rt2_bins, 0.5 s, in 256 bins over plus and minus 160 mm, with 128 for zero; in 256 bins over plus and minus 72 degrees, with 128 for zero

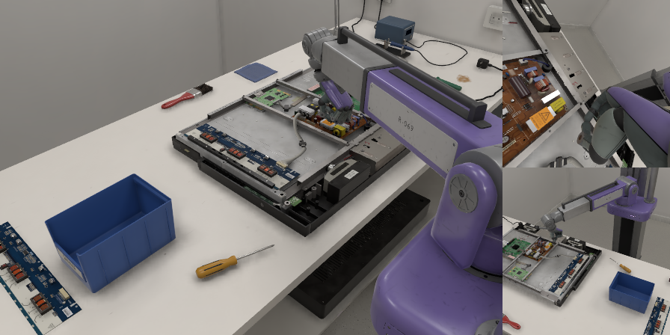R 583 -309 927, 20 19 -96, -94 -23 -24, 0, tips 17 38 104, 20 53 103, 7 34 78, -8 30 70, -17 31 63. Camera -45 626 1596, 57 -56 -59, -71 -70 -2

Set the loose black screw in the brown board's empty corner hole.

0 120 105 102 129 127 113 255 128 128 128 128 128 128 128 128 128 128 128 128 128 128 128
